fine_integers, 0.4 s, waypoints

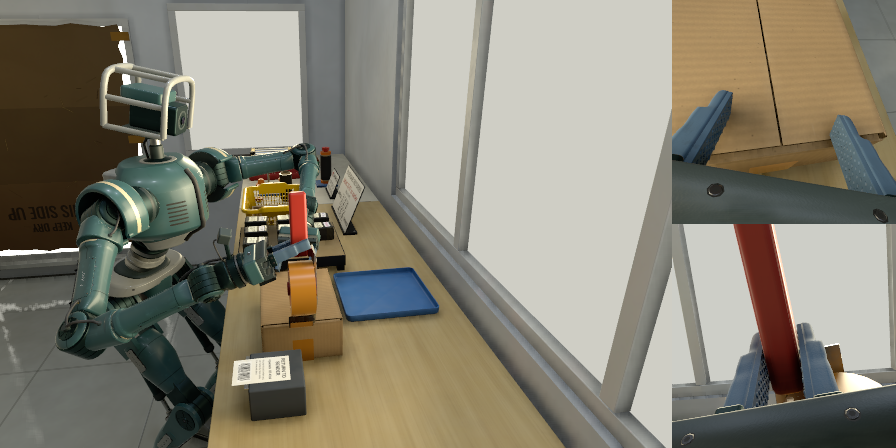R 606 -257 318, 79 51 34, 50 -86 10, 22. L 455 -12 119, 17 -78 -60, -98 -21 0, 78. Base. Camera 977 -1023 690, -34 87 -36, 93 36 -1
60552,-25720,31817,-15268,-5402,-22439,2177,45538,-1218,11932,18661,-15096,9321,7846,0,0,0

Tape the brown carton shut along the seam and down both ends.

60322,-25093,27457,-15235,-5402,-22467,0,45491,-1133,10962,18855,-15390,9121,7847,11,-16,0
